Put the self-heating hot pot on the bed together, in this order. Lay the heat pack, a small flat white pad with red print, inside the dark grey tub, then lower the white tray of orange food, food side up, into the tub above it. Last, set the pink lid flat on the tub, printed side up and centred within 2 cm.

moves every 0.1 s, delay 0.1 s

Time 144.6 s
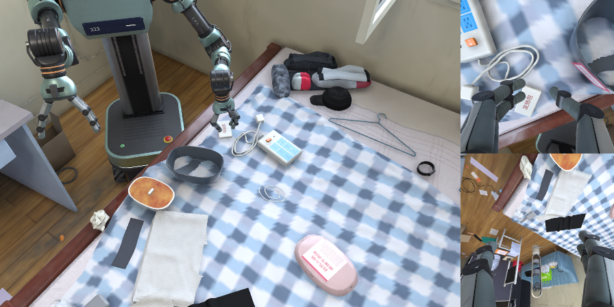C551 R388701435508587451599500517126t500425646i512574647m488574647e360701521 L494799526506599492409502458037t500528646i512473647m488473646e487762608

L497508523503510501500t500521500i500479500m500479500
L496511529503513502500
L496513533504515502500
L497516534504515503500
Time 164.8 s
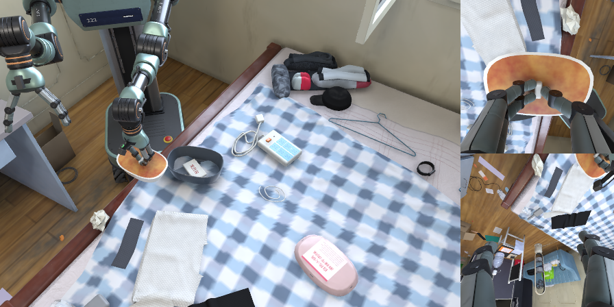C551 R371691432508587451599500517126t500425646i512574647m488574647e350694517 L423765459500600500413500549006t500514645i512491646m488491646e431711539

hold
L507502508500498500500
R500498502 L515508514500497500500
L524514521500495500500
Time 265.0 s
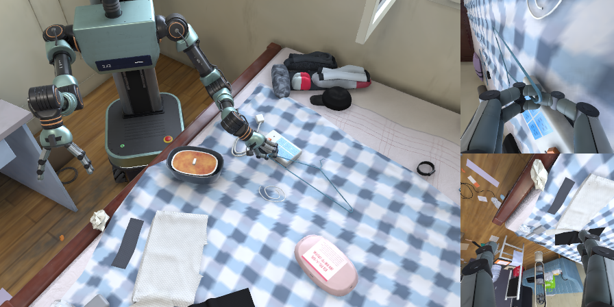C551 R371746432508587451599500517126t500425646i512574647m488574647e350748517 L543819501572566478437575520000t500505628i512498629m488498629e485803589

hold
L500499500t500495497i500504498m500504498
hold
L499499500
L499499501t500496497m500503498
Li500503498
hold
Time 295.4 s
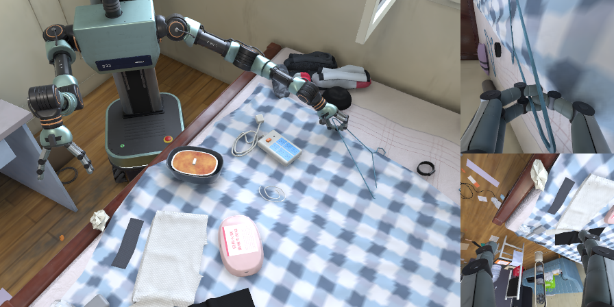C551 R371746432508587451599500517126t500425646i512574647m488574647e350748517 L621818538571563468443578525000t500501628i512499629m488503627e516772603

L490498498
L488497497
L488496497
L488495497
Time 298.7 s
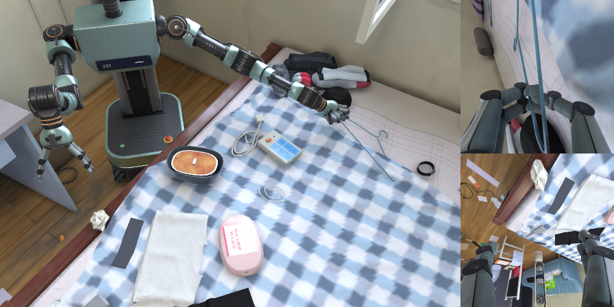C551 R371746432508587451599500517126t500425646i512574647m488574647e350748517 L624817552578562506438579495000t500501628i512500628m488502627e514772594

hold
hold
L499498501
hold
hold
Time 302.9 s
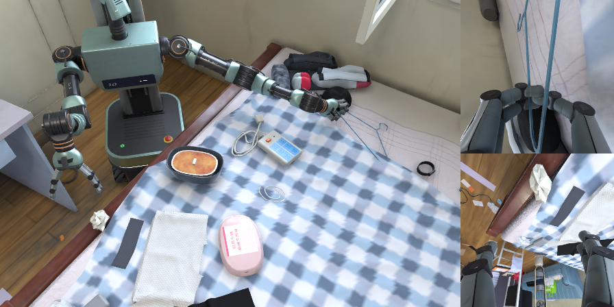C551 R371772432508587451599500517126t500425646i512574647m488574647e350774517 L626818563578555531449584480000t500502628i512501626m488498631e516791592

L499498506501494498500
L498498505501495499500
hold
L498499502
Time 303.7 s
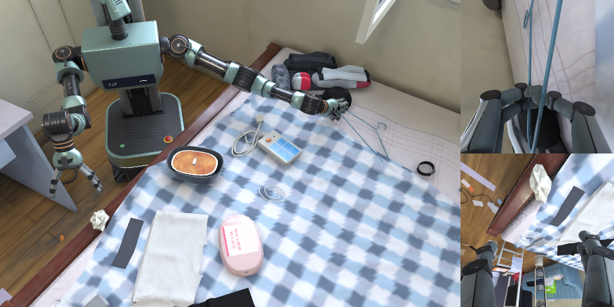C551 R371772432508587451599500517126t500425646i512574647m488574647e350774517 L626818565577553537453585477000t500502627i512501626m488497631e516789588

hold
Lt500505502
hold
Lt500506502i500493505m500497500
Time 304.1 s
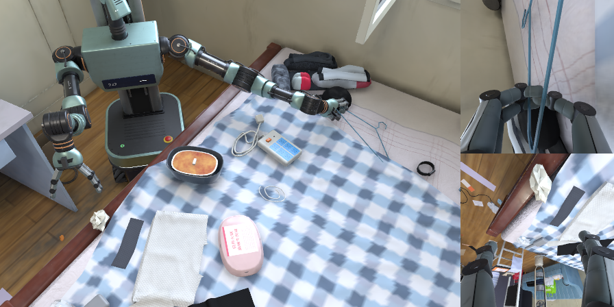C551 R371772432508587451599500517126t500425646i512574647m488574647e350774517 L626818565577553537453585477000t500502627i512500626m488498631e515789588

Li500492505
Lt500506502m500497500
hold
Lt500506502i500491505m500497500
hold
Lt500506502
L497498501499501500500t500507502i500490505
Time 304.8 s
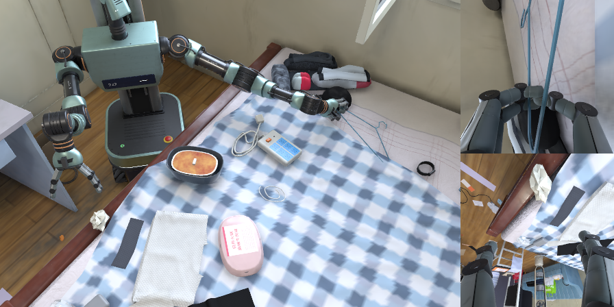C551 R371772432508587451599500517126t500425646i512574647m488574647e350774517 L626818565577553537453585477000t500503626i512500625m488498630e516790588

L493498498498505500500
L489498496498508500500m500496501
L485498493496509500500
L484498491494509500500m500497501
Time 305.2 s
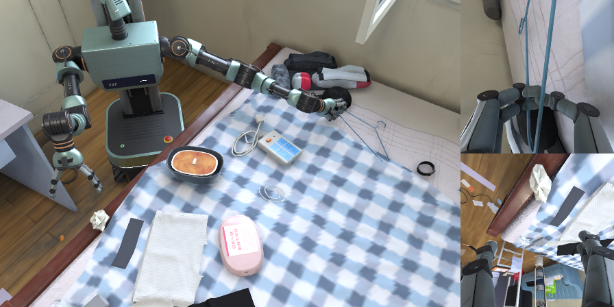C551 R371772432508587451599500517126t500425646i512574647m488574647e350774517 L623818563580553529451585479000t500507627i512496626m488495631e517793597

L483499489490507499500t500497499i500500501m500504497
L483501488486504499500t500490494i500507497m500510493
L485502489484500499500t500487492i500511495m500513492
L488502491483496499500t500492494i500508496m500510494
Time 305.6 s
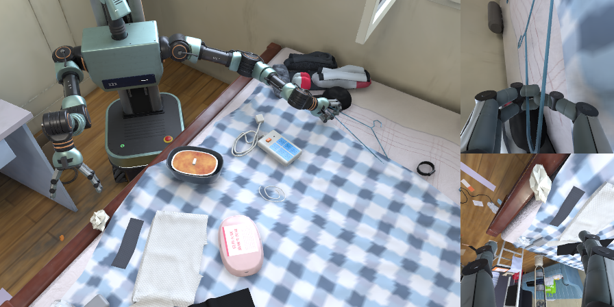C551 R371772432508587451599500517126t500425646i512574647m488574647e350774517 L617817559582555514450582471000t500503626i512496627m488497629e520789613

R500500500 L492501493483494498500t500497498i500504499m500505498
R500499501 L495499496484493497500t500501501i500500501m500501500
L497498498485492498500t500504502i500497502m500498501
L498497499486491498500t500504502i500496502m500497501
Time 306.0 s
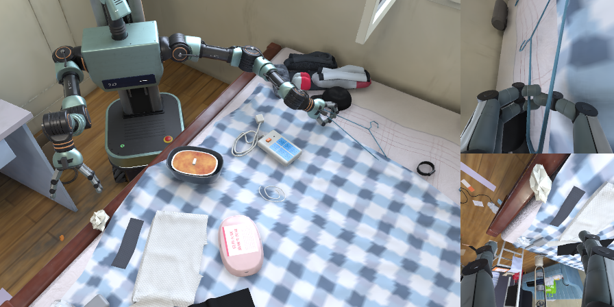C551 R371772432508587451599500517126t500425646i512574647m488574647e350774517 L614818555583556508456573448000t500504626i512497628m488498629e521784617

L499497499487491498500
L499498500487492498500i500498501
L500497500487492499500t500496498i500503499m500504498
L500497500487491499500t500490494i500508496m500509495
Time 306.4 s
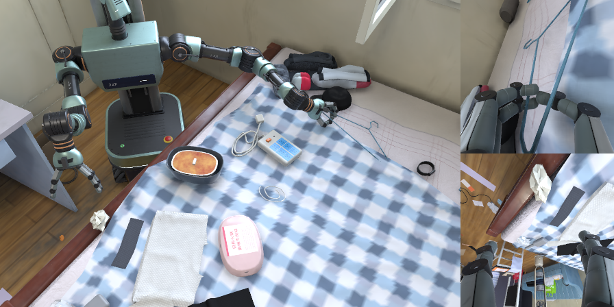C551 R371772432508587451599500517126t500425646i512574647m488574647e350775517 L614818555583555507464562430000t500507628i512494629m488495630e521784617

L499498500487491499500t500487492i500511494m500511493
L500498501487491498500t500492495i500507497m500508496
L500497501487491498500t500497498i500503499m500503498
L500497500488492499500t500499500i500501500m500502499
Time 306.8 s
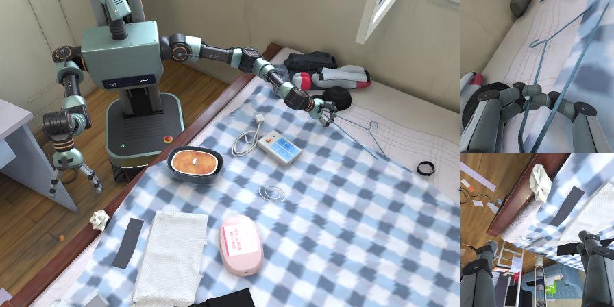C551 R371772432508587451599500517126t500425646i512574647m488574647e350775517 L614817554583556507475548416000t500502626i512498628m488498629e521785616

L499497500489493499500t500494497i500505498m500505497
L499498501491494499500t500492496i500506497m500507496
hold
Lt500492495i500507496
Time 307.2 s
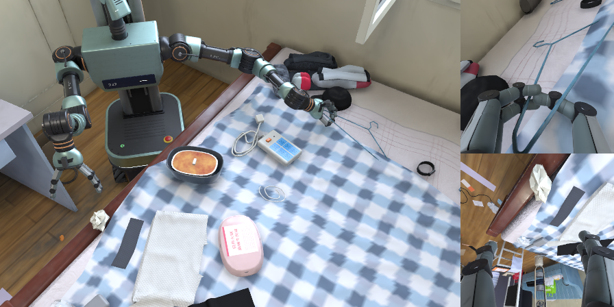C551 R371772432508587451599500517126t500425646i512574647m488574647e350775517 L614817554583556507484536408000t500502627i512497629m488498629e521785616

Lm500507496
Lt500492495
L499498501498499500500i500508496
L499498501497498500500i500507497
L499497501496498500500t500493496
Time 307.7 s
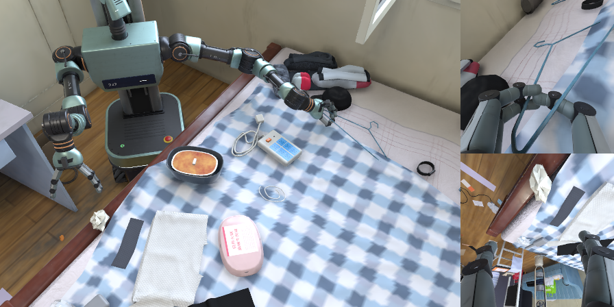C551 R371772432508587451599500517126t500425646i512574647m488574647e350775517 L614817554583555508485535408000t500502627i512498628m488498629e521786616

L499497501495497500500i500506497m500506496
L499497501495497500500t500494496
Lm500505497
Lt500493496m500506497
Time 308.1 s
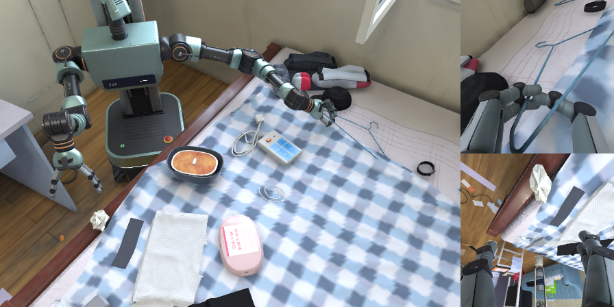C551 R371772432508587451599500517126t500425646i512574647m488574647e350775517 L614817554583555508488532406000t500503627i512498629m488498629e521786616

hold
hold
Lt500494497i500505498m500505497
hold
L500496501
Lt500495497i500504498m500504497
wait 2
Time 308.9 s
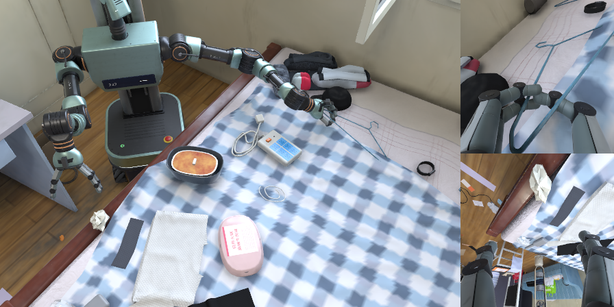C551 R371772432508587451599500517126t500425646i512574647m488574647e350775517 L615817554583555508488532406000t500503628i512498629m488498630e521786616

L499498501502501502500
L498498502506502502500
L495498504506500503500
L492499507505499503500
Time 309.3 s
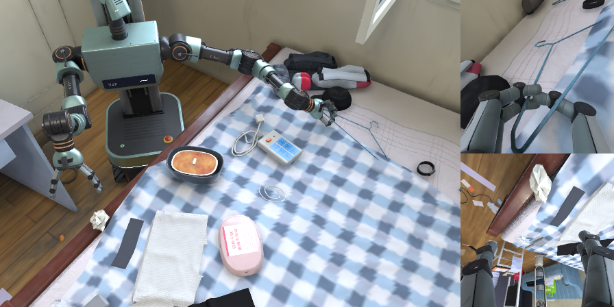C551 R371772432508587451599500517126t500425646i512574647m488574647e350775517 L614817555583555510485538409000t500503628i512498629m488498630e521787615

L490499509503498503500i500504498
L489498510501497502500m500504497
L489498510500497502500
L490499509501497502500t500496497
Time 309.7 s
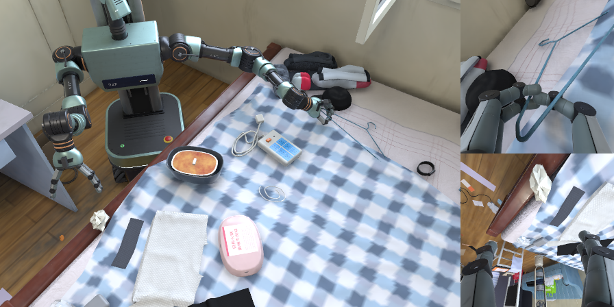C551 R371772432508587451599500517126t500425646i512574647m488574647e350775517 L611817558581557515487541410000t500503628i512498629m488498630e521784617

L493499506t500496498i500503498m500504497
L496499503i500504498
hold
hold
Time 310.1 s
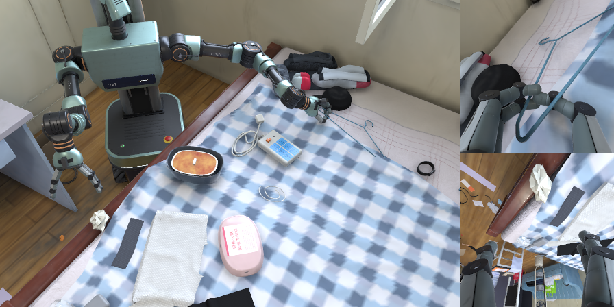C551 R371772432508587451599500517126t500425646i512574647m488574647e350775517 L609817560580558517488542410000t500503628i512498629m488498630e522779619

hold
Lt500498499i500502499m500502498
Lt500499500i500501500m500501499
L499499502t500501500i500499500m500500499
Lt500502501i500499501m500499500
Li500499500
Lt500501500m500500499
Lm500501499
hold
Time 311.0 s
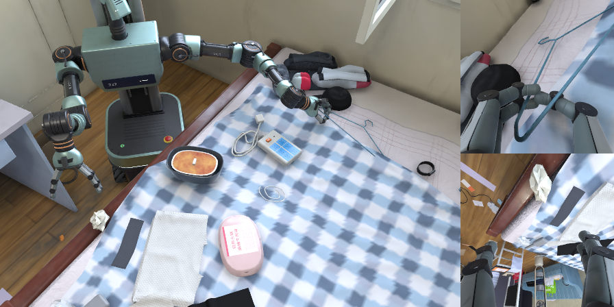C551 R371772432508587451599500517126t500425646i512574647m488574647e350775517 L609817560579558517488542410000t500505628i512496630m488496630e522779619

hold
L496498498497498499500t500500501
L493498495495496499500
L491498494494496499500
L491498494495496499500m500501499
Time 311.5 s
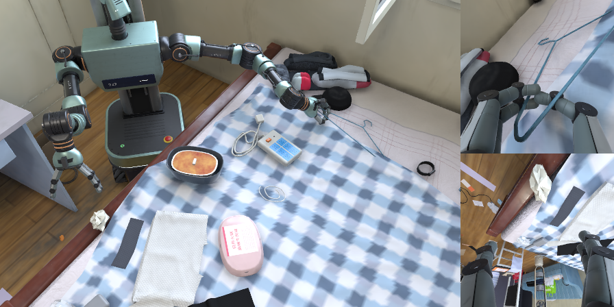C551 R371772432508587451599500517126t500425646i512574647m488574647e350775517 L607817558579559517492538408000t500504628i512496630m488496630e522781618

L494498497497497499500
Lt500498498i500502499m500503498
Lt500493495i500506497m500507496
Lt500488492i500510494m500511493
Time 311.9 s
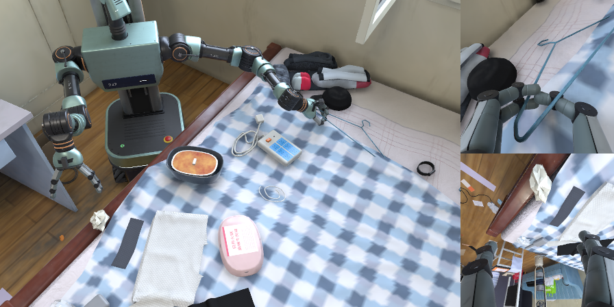C551 R371772432508587451599500517126t500425646i512574647m488574647e350775517 L605817557579559517495535406000t500504628i512497630m488496630e521784617

Lt500489493
L499498501498499499500t500494497i500505497m500505497
L499498501497498499500t500498499i500503499m500503498
L499498501496497499500
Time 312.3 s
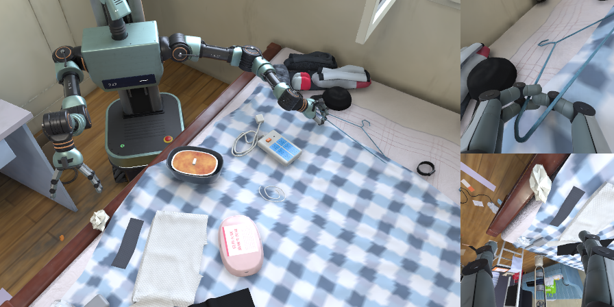C551 R371772432508587451599500517126t500425646i512574647m488574647e350775517 L605817557579558517496533406000t500502627i512498629m488498630e521783617

L500499501496497499500t500497498
Lt500495497i500504497m500505497
L499498501
hold
hold
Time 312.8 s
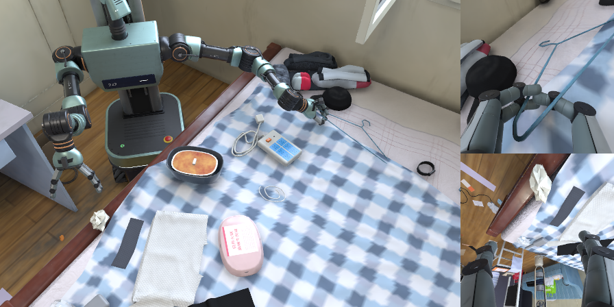C551 R371772432508587451599500517126t500425646i512574647m488574647e350775517 L605817557580558517499530405000t500502627i512498629m488498630e521784617

L499499501498499500500
L499498501497498500500
L500498501497498499500
L500498501497498499500
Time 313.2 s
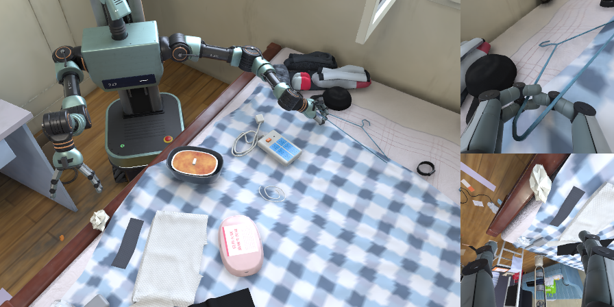C551 R371772432508587451599500517126t500425646i512574647m488574647e350775517 L605817557579558517501528404000t500502627i512498629m488498630e521784617

L499499501i500505498
hold
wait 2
R499498501 Li500504498
R499495501 Lt500496498
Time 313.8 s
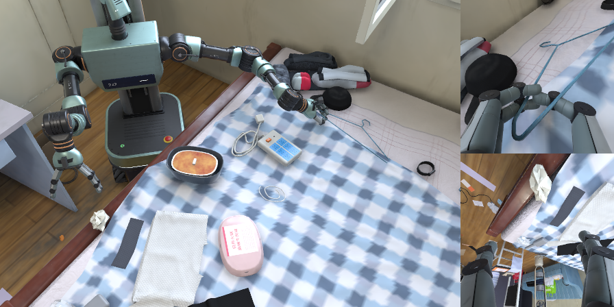C551 R371772432508587451599500517126t500425646i512574647m488574647e350775517 L606817557580558517502527404000t500502627i512498629m488498630e521784617

R499491501e500491500 L499499501e499499499
R499486501e500487500 Le498497498
R499482501e500483500 Le497495498
R499481500e500481500 Lm500504498e496496497
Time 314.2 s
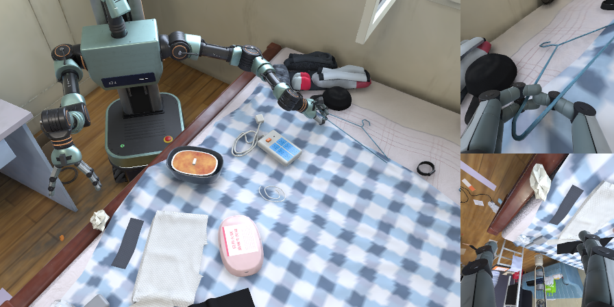C551 R371768432508587451599500517126t500425646i512574647m488574647e350771517 L606817557580558517502526404000t500502627i512498629m488498630e521783617

R499480500e500480500 Le495495497
R499481501e500481500 Le495495496
R499481501e500481500 Le495495496
R499482501e500483500 Li500503498e496496496
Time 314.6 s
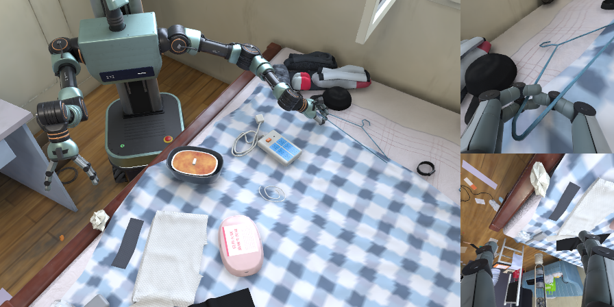C551 R371760432508587451599500517126t500425646i512574647m488574647e350763517 L605817557580558517502527404000t500502627i512498629m488498630e519780616

R500485501e500485500 L500498501e497496497
R499489501 Le498497498
R499494501 Li500504498
Lm500504497
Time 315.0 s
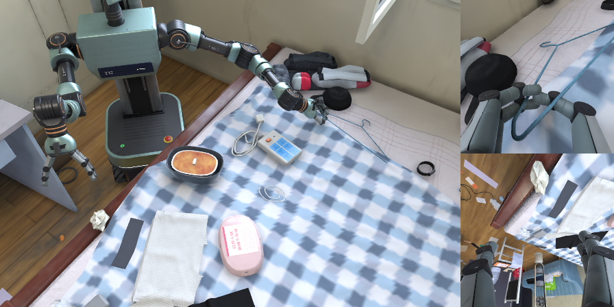C551 R371754432508587451599500517126t500425646i512574647m488574647e350758517 L606817557580558517502526404000t500502627i512498629m488498630e518778615

hold
hold
hold
L496498504
L492498507499500501500
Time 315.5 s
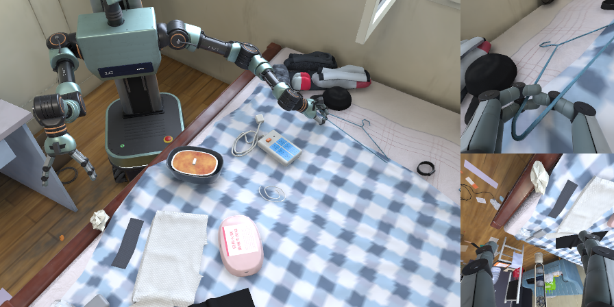C551 R371754432508587451599500517126t500425646i512574647m488574647e350757517 L605817557580558517502526404000t500502627i512498629m488498630e518778615

L490497508
L490497508500501501500i500504498
L490497509
L490498508500501501500t500497498
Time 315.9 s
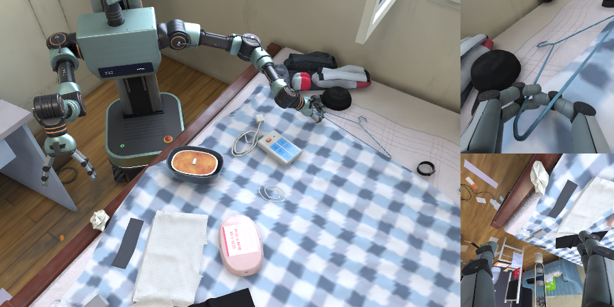C551 R371754432508587451599500517126t500425646i512574647m488574647e350757517 L602817560579559517501526404000t500502627i512497630m488498630e520771620

L493498505m500503498
hold
L499498501
hold
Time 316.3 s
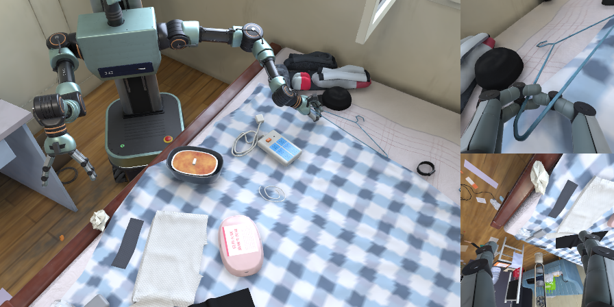C551 R371754432508587451599500517126t500425646i512574647m488574647e350757517 L600817562579559516500526404000t500502627i512498630m488498630e522759622

hold
hold
hold
L507498501500499500500
L515497500500498500500
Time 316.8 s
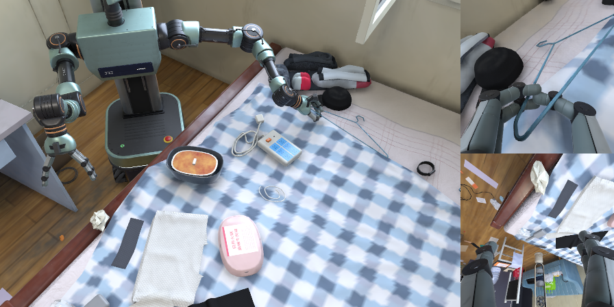C551 R371754432508587451599500517126t500425646i512574647m488574647e350757517 L600816562579559516500526404000t500502627i512498630m488498630e522760622

L518499498500497500500
L518498498t500496498
L517499498501498499500
L518499499500497499500
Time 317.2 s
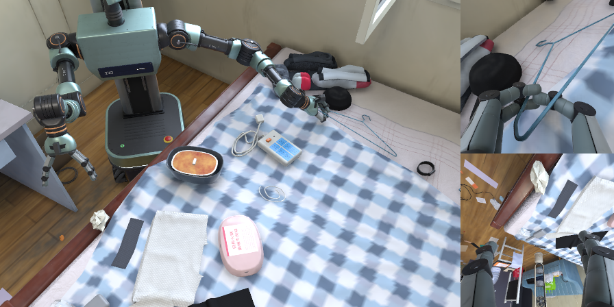C551 R371754432508587451599500517126t500425646i512574647m488574647e350757517 L608816561578560519503527404000t500502627i512498630m488498630e519775617

L518502498500497499500t500497498i500503498
L518502499500497499500
L518504499499497499500
L517505499499497499500i500504498
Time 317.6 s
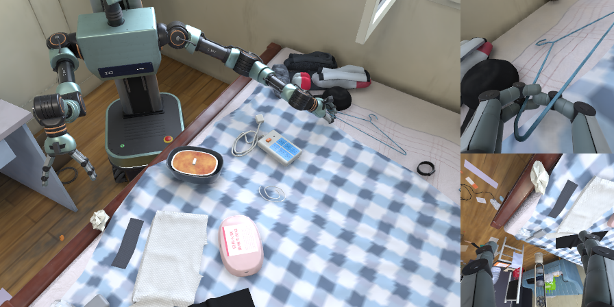C551 R371754432508587451599500517126t500425646i512574647m488574647e350757517 L616818560577560523508527404000t500502627i512497630m488497630e516782606

L514507499499497499500
L511507499499497499500
L506505500
hold
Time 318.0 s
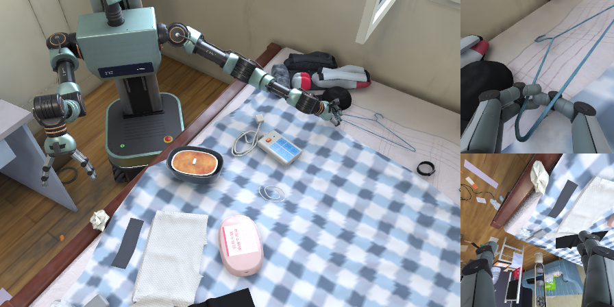C551 R371754432508587451599500517126t500425646i512574647m488574647e350757517 L622821559576560525512526404000t500502627i512498630m488497630e514781593

L500498501
hold
L499498501
Li500503499
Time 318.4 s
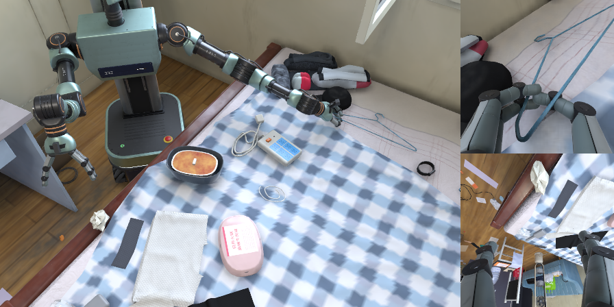C551 R371754432508587451599500517126t500425646i512574647m488574647e350757517 L622822559577559525512526404000t500502627i512498630m488497630e514781591

L499499501499500500500t500504505i500494506m500494505
L499499501498499500500t500524515i500477513m500479511
L499500501497498500500t500538517i500466516m500463515
L499499501497498500500t500535512i500468511m500468510
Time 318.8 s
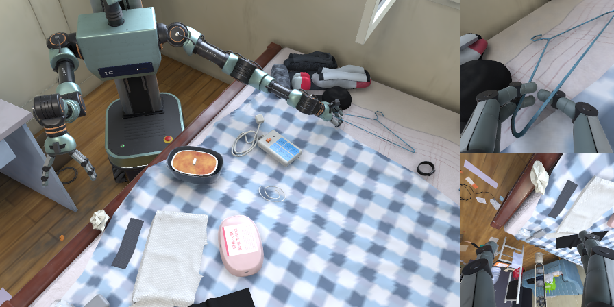C551 R371754432508587451599500517126t500425646i512574647m488574647e350757517 L622822559576560525513524404013t500516638i512487638m488484639e514781592

L498499501498498500500t500525504i500468504m500472504
L499499501498498499500t500511500i500470500m500478500
L499499501497498499500i500476499m500484500
L498499501t500502499i500483499
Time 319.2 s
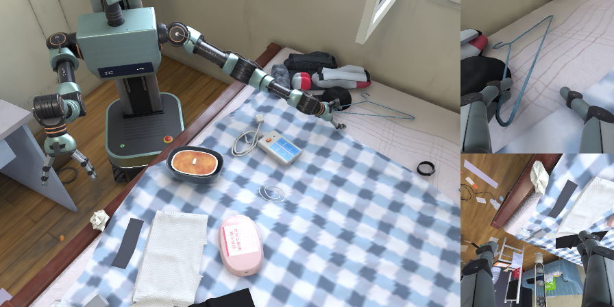C551 R371754432508587451599500517126t500425646i512574647m488574647e350757517 L622823559576560525516520403081t500546646i512450646m488446646e514780591

L498499501498499500500i500491499m500499500
L499499502498498500500i500495499m500504500
L499499502497498499500i500497499m500508501
L498499501497498499500i500499499m500510501
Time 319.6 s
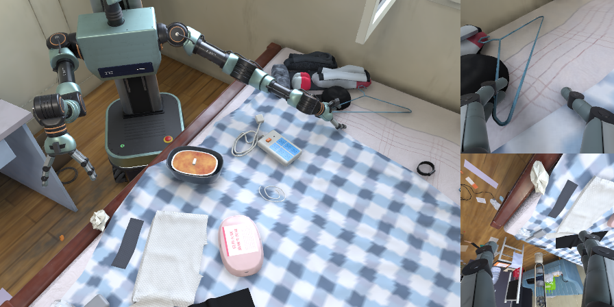C551 R371754432508587451599500517126t500425646i512574647m488574647e350757517 L622823559576561525518517403087t500547645i512445646m488441645e514780591

L498499501498498499500i500499500m500511501
L498499501498498500500i500500501m500511501
L498499501498498500500i500500501m500511501
L499498501497498499500i500499500m500510501
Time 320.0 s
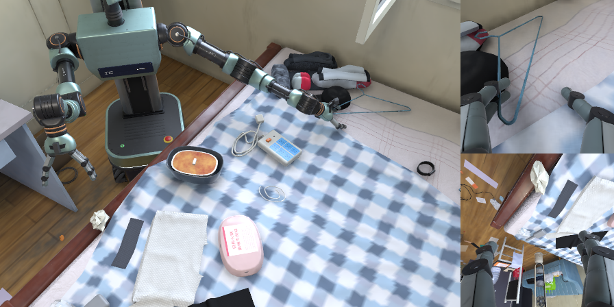C551 R371754432508587451599500517126t500425646i512574647m488574647e350757517 L622823559576561524519515403081t500548645i512449647m488448646e514781592

L499499501497498499500i500499499
L499499501498498499500m500507500
L498499501498498499500i500497500
L498499501498498499500i500496500
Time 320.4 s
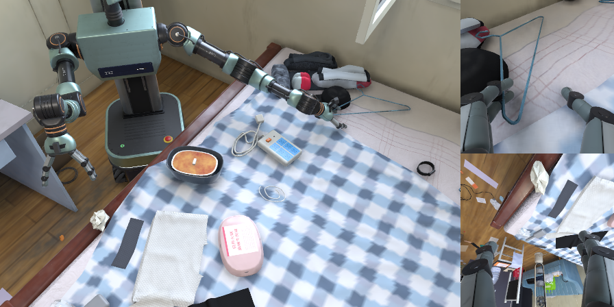C551 R371754432508587451599500517126t500425646i512574647m488574647e350757517 L622823559576560524523511403076t500548645i512455646m488455647e514781592

L498498502497498499500
L499498501497498500500
L499498501498498500500i500494500
L498499501498498499500m500503499
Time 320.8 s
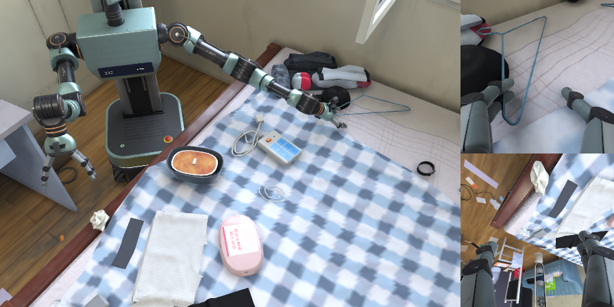C551 R371754432508587451599500517126t500425646i512574647m488574647e350757517 L622823559575561524525508403075t500548645i512456646m488455647e514781592

Li500493500
Lm500503500
Li500492500m500503500
hold
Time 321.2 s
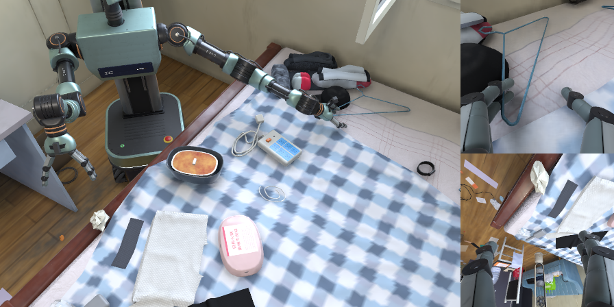C551 R371754432508587451599500517126t500425646i512574647m488574647e350757517 L622823559576560525526506404076t500548645i512455647m488454646e514781593

Li500492500
Li500492500
L499498501499500501500
L498498501498503502500i500491499
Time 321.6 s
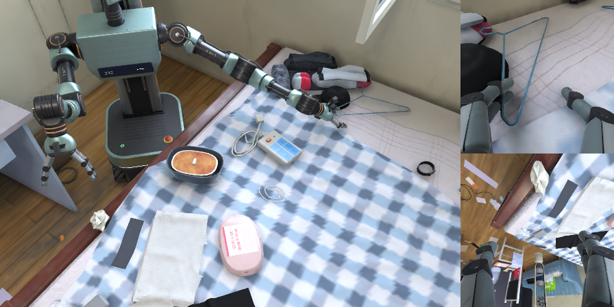C551 R371754432508587451599500517126t500425646i512574647m488574647e350757517 L622823559576560525526506404076t500548645i512455647m488454646e514781593

L497497500498506503500
L496498500498508504500i500492500
L496497499498509504500i500492500
L495498499498509504500
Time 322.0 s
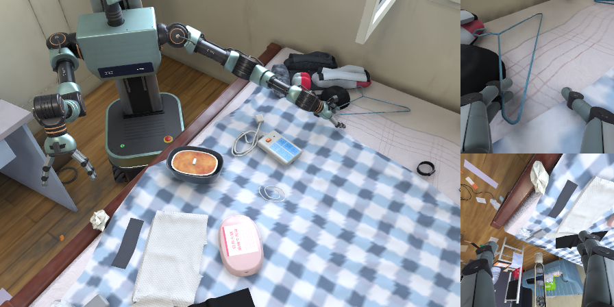C551 R371754432508587451599500517126t500425646i512574647m488574647e350757517 L621823559575564516517505402077t500548645i512453647m488454646e515781599

L495498500498509504500m500503501
L496497500498509505500i500495500
L496496499498509505500
L496496499498509506500i500497500m500503500
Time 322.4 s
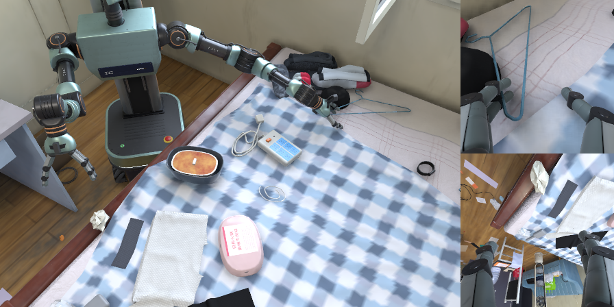C551 R371754432508587451599500517126t500425646i512574647m488574647e350757517 L619823558572569505504504400078t500548645i512451647m488454647e518779608

L496497500499509507500
L497498500499509508500i500499499
L497499500499509508500
L496499499500509508500t500502501i500500499
